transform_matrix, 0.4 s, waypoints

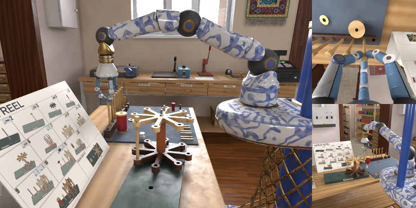R 687 27 169, 1 0 -100, 46 89 0, 10, tips 0 -11 146, 12 7 146, -13 7 146. Base. Camera 419 904 405, 7 -96 -28, -100 -7 0
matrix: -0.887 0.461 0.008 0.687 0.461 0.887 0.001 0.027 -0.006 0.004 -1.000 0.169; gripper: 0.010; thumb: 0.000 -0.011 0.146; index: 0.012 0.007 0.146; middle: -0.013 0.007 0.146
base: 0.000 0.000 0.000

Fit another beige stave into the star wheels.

matrix: -0.905 0.425 0.009 0.674 0.425 0.905 0.001 0.043 -0.008 0.005 -1.000 0.246; gripper: 0.000; thumb: 0.000 -0.003 0.142; index: 0.001 0.000 0.140; middle: 0.000 0.001 0.139
